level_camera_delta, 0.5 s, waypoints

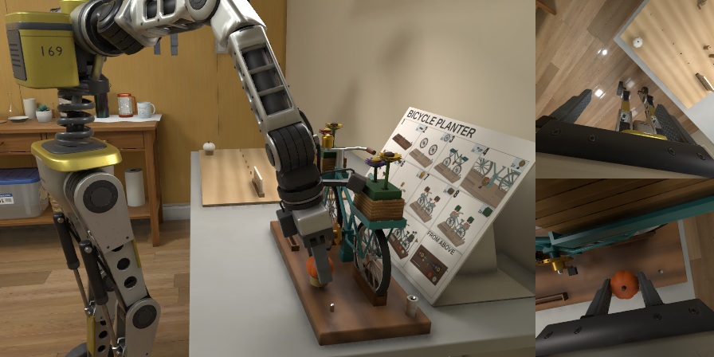R 89 344 612, 26 96 6, 16 1 -99, 44. L -341 23 1469, 0 100 0, 65 0 -76, 110. Base. Camera 404, 0 30 95, 100 -1 0

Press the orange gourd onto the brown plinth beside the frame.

R501510501500499501490 L501500499500500500500 B500500500
